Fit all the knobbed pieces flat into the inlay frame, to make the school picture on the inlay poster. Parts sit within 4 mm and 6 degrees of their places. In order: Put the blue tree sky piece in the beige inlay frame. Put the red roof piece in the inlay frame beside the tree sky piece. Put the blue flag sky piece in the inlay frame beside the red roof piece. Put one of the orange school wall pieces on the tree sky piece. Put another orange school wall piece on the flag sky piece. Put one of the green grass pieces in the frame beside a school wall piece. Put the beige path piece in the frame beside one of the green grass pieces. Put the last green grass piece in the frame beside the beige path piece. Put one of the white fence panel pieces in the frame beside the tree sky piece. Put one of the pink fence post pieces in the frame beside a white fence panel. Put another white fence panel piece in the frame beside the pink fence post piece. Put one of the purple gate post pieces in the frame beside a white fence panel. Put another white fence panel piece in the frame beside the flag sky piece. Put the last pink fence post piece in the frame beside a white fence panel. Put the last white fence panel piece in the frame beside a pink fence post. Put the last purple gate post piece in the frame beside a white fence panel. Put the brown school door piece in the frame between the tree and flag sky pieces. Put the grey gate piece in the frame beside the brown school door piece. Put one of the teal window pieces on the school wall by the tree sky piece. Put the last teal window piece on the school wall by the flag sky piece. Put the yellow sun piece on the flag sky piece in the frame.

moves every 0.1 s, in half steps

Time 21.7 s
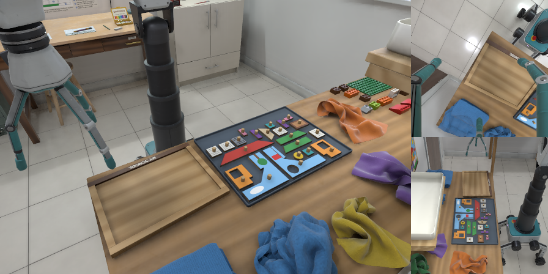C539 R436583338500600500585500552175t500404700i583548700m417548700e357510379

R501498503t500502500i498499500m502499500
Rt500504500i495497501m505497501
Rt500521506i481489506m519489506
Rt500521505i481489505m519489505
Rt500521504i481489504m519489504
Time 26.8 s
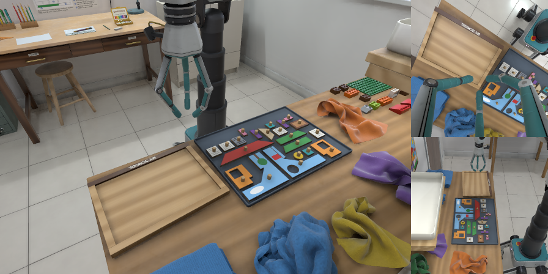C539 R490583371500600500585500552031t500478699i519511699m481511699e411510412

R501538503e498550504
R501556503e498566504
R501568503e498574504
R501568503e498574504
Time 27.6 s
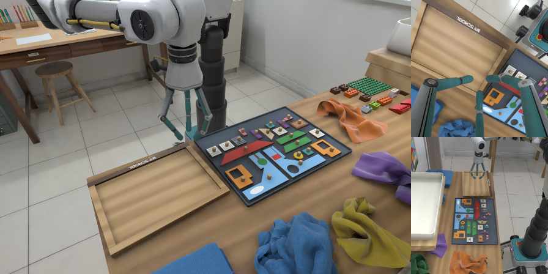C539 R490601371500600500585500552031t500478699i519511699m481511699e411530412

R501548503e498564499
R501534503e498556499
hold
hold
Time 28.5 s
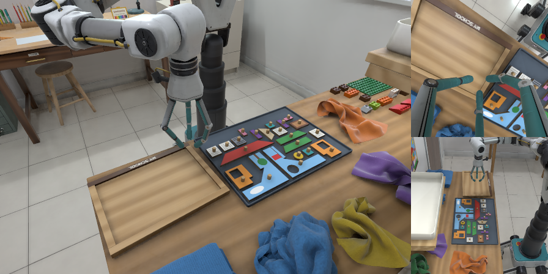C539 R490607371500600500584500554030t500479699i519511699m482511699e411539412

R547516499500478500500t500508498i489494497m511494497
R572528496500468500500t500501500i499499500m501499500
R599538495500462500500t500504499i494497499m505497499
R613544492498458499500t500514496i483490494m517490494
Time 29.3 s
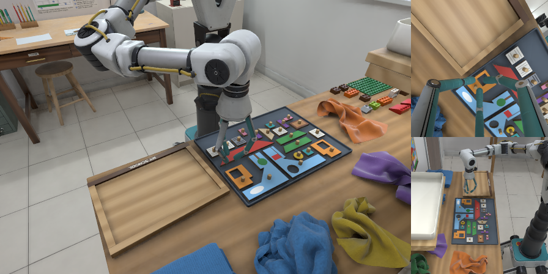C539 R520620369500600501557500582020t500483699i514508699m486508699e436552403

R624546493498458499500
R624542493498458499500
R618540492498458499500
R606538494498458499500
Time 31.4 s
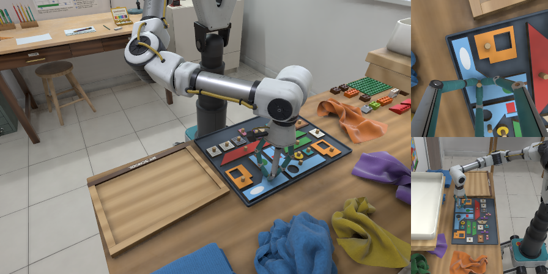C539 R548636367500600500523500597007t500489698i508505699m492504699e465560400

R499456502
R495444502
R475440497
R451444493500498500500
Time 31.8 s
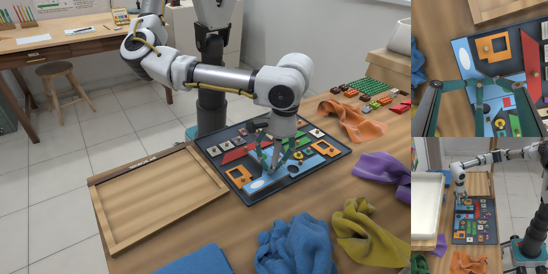C539 R546629366500600500523500597007t500489698i508505699m492505699e463557399

R414460487
R386476481500496500500
R365490478
R357494476500496500500
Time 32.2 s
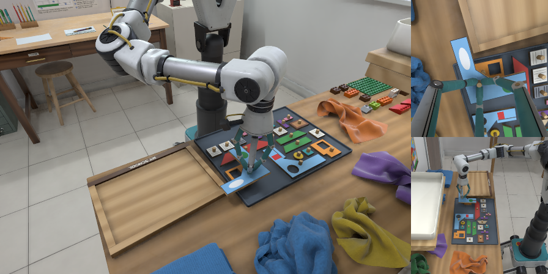C539 R529625363500600500521500598007t500489698i508505699m492505699e449554399

R354496477502496501500
R355496475
R361498476502496501500
R374502478500496500500i483489493m516490493
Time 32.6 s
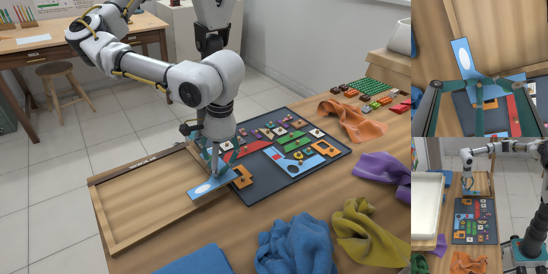C539 R506625359500600500519500598007t500489698i508505699m492505699e431550403

R404514485
R435524492
R466530498499498502500
R485528500
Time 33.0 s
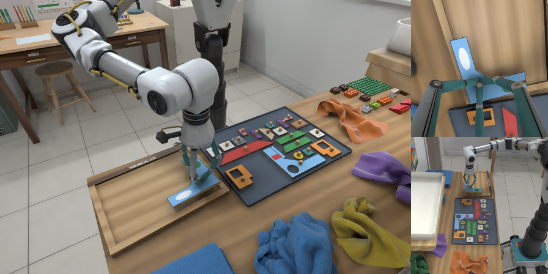C539 R496629357500600500518500598007t500489698i508504699m492504699e422547407

hold
R499508502
hold
hold
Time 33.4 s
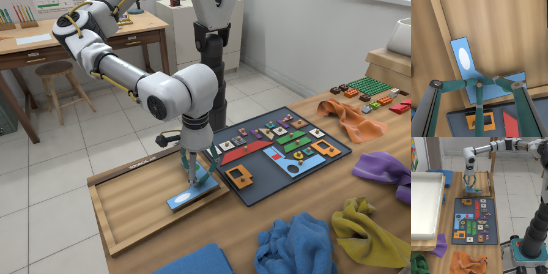C539 R495631357500600500518500598007t500489698i508504699m492504699e422548407

hold
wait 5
R502498501502500501500
R502502501507502503500
R502504501509504504500
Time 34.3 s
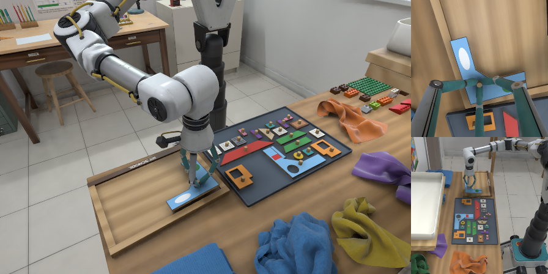C539 R496632357499600502518498598007t500489698i508504699m492504699e423548407

R501504503
R501504503
R498504504
R501506503
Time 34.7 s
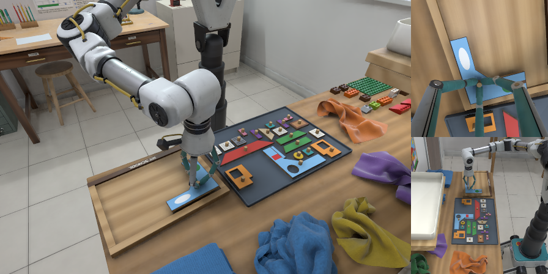C539 R495633357498600504520496598007t500489698i508504699m492504699e425549406

R501508503
R504508502
R505506502
R508504502
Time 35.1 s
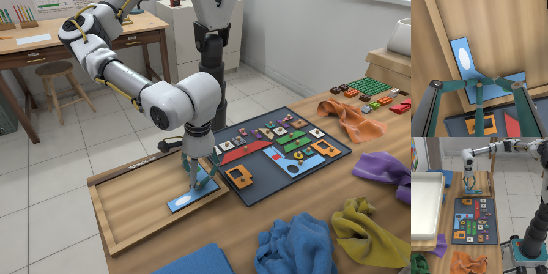C539 R496635357498600504520496598007t500489698i508504699m492504699e426550406

R511502501
R509500500i483489492m515489493
hold
hold
hold
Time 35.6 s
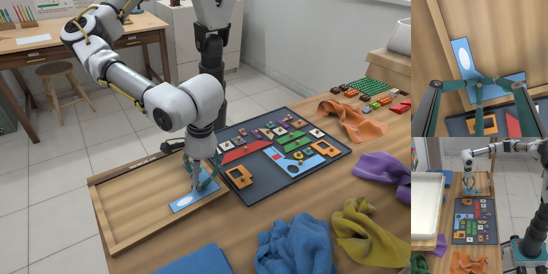C539 R497635357498600504520496598007t500489698i508505699m492505699e427551406

Rt500506498i491494496m508495497
R502496501t500499500i500500501m501500500
R502494501i501500500m499500500
R501492503t500498500i501501500m499500500
R501482503t500498500i501501499m498501500
R502468505t500497500i501501499m498501500
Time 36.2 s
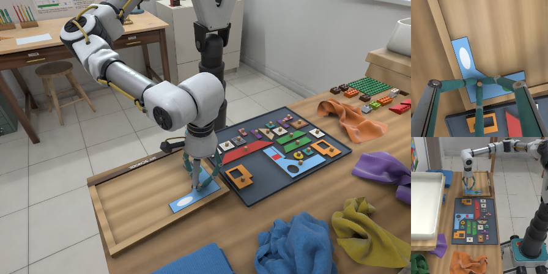C539 R497634357498600504520496598013t500486698i511506699m490506699e427550406

R510456516499504502500t500498500i502501500m497501500
R523454531497506501500t500499500i503501500m497502500
R547464552498508499500t500499501i503502500m497502500
R564476571498510499500
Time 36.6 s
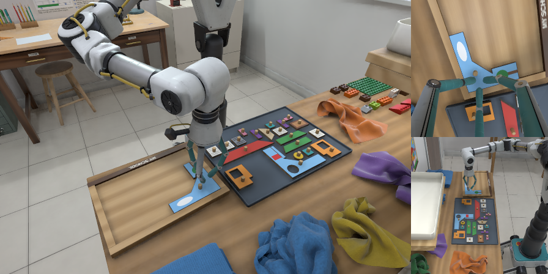C539 R501628361498600503523497597019t500484699i514508699m486508699e426549405

R578488589498512499500t500499501
R586494596498512499500t500499500i501500500m499501500
R588496602498512499500t500499500i501500500
R589498603498512499500
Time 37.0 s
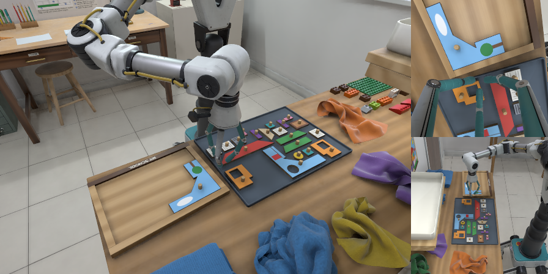C539 R514627375498600502529499596022t500483699i515508699m485509699e431552405

R589498603498514499500
R588502600498514499500
R584510596498512499500
R576520588496512498500
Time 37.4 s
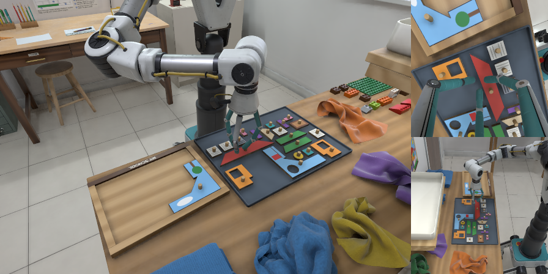C539 R528628390499600501536500593022t500483699i515508699m485509699e440558404

R559526569499510497500
R540528547499508497500
R521520525
hold
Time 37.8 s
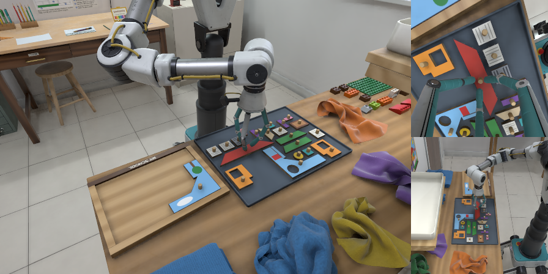C539 R534632398500600500540500592022t500483699i515508699m485509699e446563405

hold
hold
hold
R499512502t500502500i498499500m502499500
R499524502t500504500i496498500m504498500
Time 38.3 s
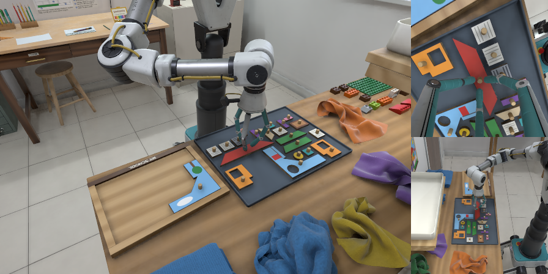C539 R534633398500600500540500592021t500483699i515508699m485509699e446563405

R499528502t500504500
R501520503t500504500i496498500m504498500
Rt500504500i496498500m504498500
Rt500502499i498499499m502499499
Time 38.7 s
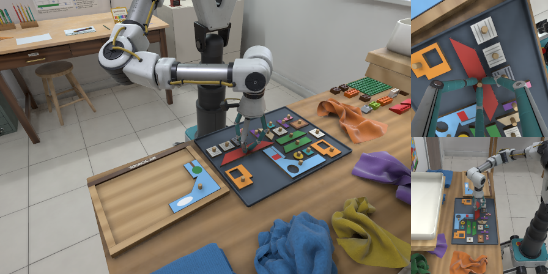C539 R534637398500600500540500592011t500489699i510506699m490506699e446565406

Rt500507497i491495496m509495496
R501496503t500512495i484491493m515491493
R501486503t500514495i482490492m518490492
R499474502m517490493
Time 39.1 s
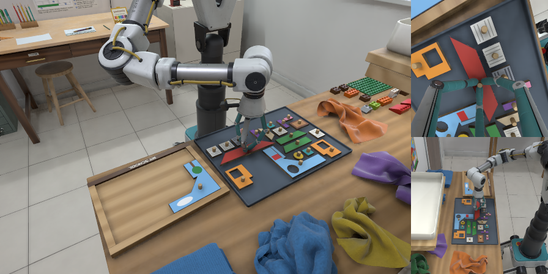C539 R534636398500600500540500592007t500491698i509505698m492505698e446565406

R499458502i483490493
R499446502499496502500t500512496
R495442498500482500500
R484446491500464500500
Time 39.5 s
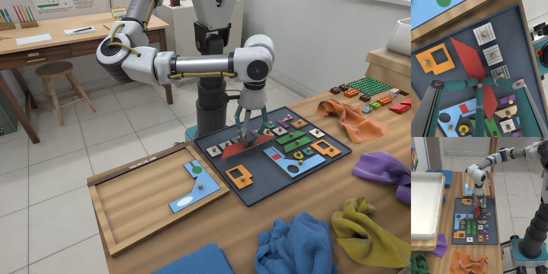C539 R534629398500600500535500594007t500491698i509505699m492505698e446562404

R469460477500442500500
R452476465499424502500
R441488456499412502500
R434494448500406500500
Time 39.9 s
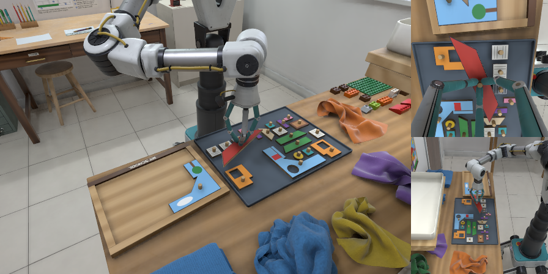C539 R527625392500600500496500600007t500491698i509505699m492505698e440556403

R430496446500404500500
R428498445500404500500
R428496445500404500500
R428496445500404500500
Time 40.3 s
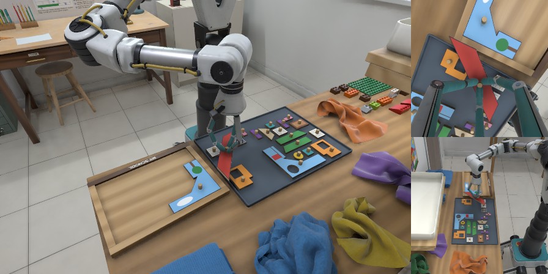C539 R516625383500600500447500585007t500491698i509505699m492505698e430550404

R428496445500404500500
R427498447500404500500
R428498445498404499500
R428496445498404499500
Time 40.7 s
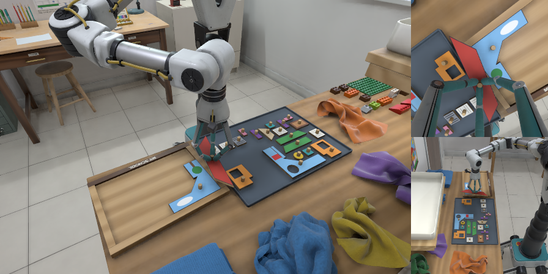C539 R504625374500600500412500548007t500491698i509505699m492505698e423544406

R428496445498404499500
R428496445500404500500
R428496445500404500500
R428496445499404502500i483489492m517491493
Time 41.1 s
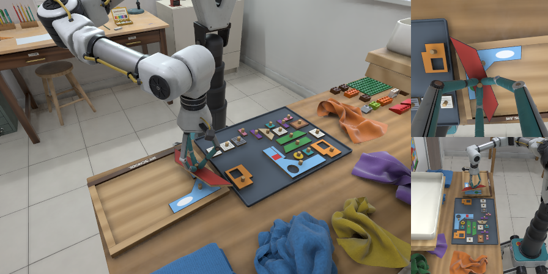C539 R493625365500600500400500498007t500491698i509505699m492505698e417540408

R428496445497404501500
R428496445497404501500
R427496447500404500500
R427498447500404500500
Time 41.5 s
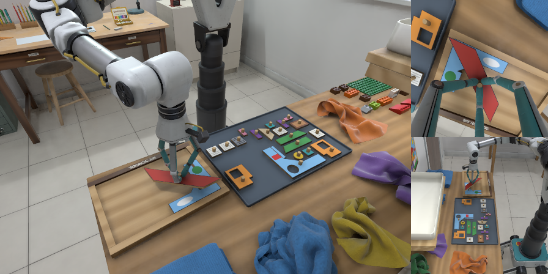C539 R482625356500600500414500449007t500491698i509505699m492505698e412536410

R431500449500402500500
R438504454500406500500
R452514465497420501500
R469524477497438501500
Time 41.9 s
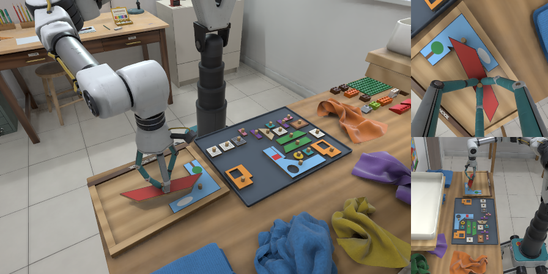C539 R472627349500600500447500415007t500491698i509505699m492505698e410535411

R483530488497462501500
R493528497500480500500
hold
R501508503
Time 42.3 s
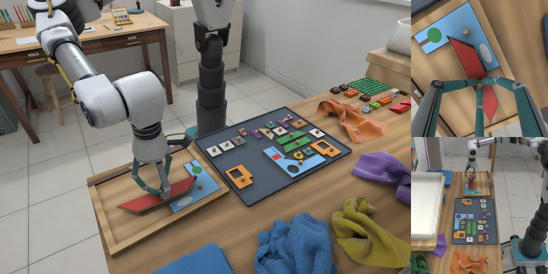C539 R471631347500600500458500409007t500491698i509505699m492505698e411536411

hold
hold
hold
R500500504
R499504506497498501500
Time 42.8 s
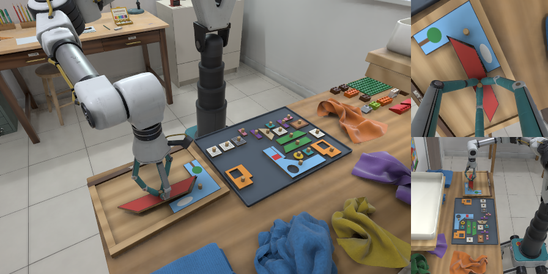C539 R471632348500600500458500409007t500491698i509505699m492505698e411537411

R499506506
R499504506
R500504504498498499500
R501504503
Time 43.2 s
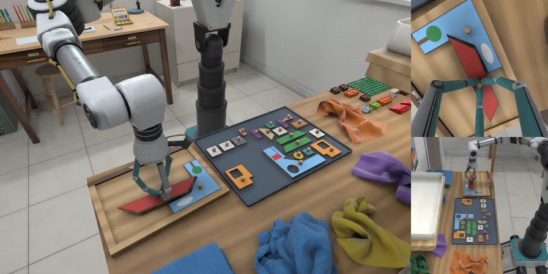C539 R471633348500600499459499409007t500491698i509505699m492505698e411537411

R501506503
R501508503
R503508503
R505506502500496500500
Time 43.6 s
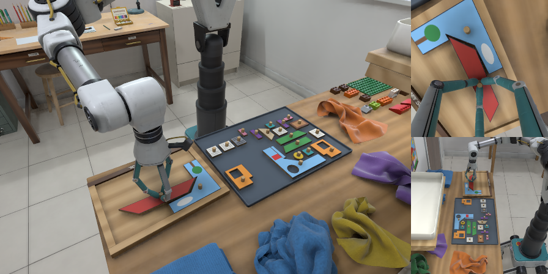C539 R471634348500600499459499409007t500491698i509505699m492505698e411537411

R510504502500492500500
R513502501500488500500
R513502501500488500500
hold
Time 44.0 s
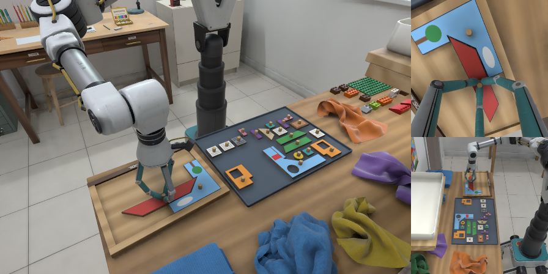C539 R473635348500600499465499406007t500491698i509505698m492505698e412538410

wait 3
Rt500507498i489494496m511495496
R503496503t500501500i498499500m502499500
R503494503t500499500i501500500m499500500
R501492503t500499500i501500500m499501500
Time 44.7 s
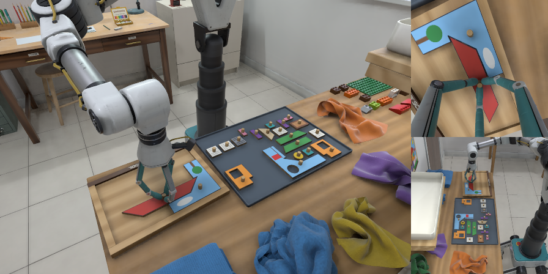C539 R473635348500600499466499406009t500490699i510506699m491506699e412538410

R501482503t500498499i502501499m499501499
R504468502t500498500i502501500m498501500
R516456507498506499500t500497500i502501500m498501500
R535452514498512499500i502501500m497501500
